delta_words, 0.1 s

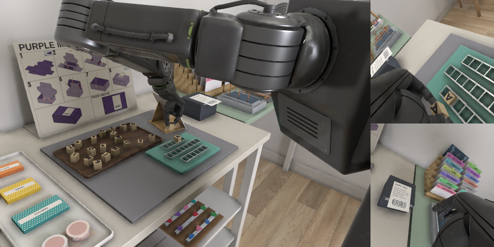R 252 224 964, 0 100 0, -37 0 93, 81, tips 13 -10 103, 18 89 104, 3 90 105, -11 90 102, -24 88 86. L -12 382 794, -14 98 -13, -73 -19 -66, 7, tips 13 -26 104, 13 -54 105, 6 -38 53, -8 -35 47, -18 -35 43. Base. Camera 1275, 4 43 90, 100 -9 0

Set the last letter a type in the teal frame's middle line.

R right 0 tipaway 0 L right 26 near 7 tipaway 1 cw 31 tipright 2 close 7t501489497i502511496m500500500r500501501l500500500 B500500500
